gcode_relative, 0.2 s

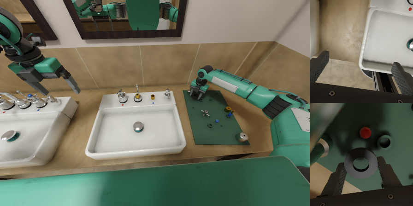R 653 -357 50, 0 -1 -100, -71 -71 1, 55. L 446 332 351, 0 1 -100, 0 -100 -1, 110. Base. Camera 132 -6 628, 63 -5 -77, -8 -100 0

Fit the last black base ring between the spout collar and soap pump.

T1 G91 G1 X0.0 Y0.1 Z29.8 A0.0 B0.0 C0.0 S44.9
